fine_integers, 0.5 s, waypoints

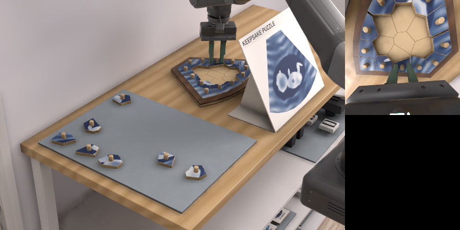R 714 -278 31, -1 0 -100, 71 70 -1, 23. Base. Camera -273 1090 874, 55 -64 -53, -76 -65 1
71394,-27752,3115,-12064,-28947,52,2262,0,0,0

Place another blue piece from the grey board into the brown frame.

71334,-27142,4911,-12070,-28956,61,2262,6,-13,-3
